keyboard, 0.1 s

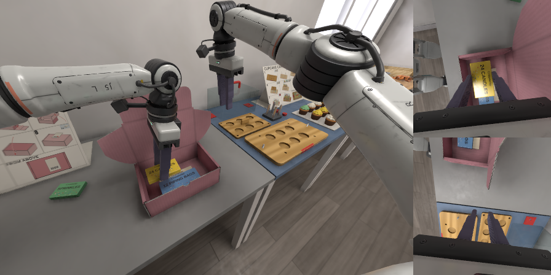R 76 216 511, 12 99 7, -50 0 87, 30. L -137 322 278, -18 98 -11, -50 0 86, 53. Base. Camera 439, 0 60 80, 100 0 0

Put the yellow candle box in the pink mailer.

L> f7 x11
